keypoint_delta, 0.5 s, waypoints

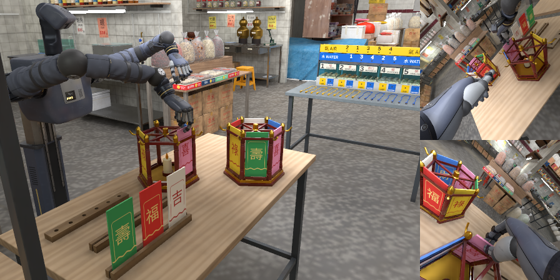R -101 410 1266, 3 100 -4, 85 -5 -52, 0, tips 15 40 124, 24 54 125, 6 54 125, -10 43 55, -22 42 51. L -158 301 1657, 0 100 0, -61 0 79, 0, tips 64 -96 80, 22 -63 93, 5 -64 98, -12 -60 93, -30 -54 80. Base. Camera 652, 0 34 94, 100 1 0

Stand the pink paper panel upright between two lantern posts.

R500521499496501503504500499t500515494i498493497m499492496r500499501l500500500 L500500500t500500500i500500500m500500500r500501499l500501500 B500500500
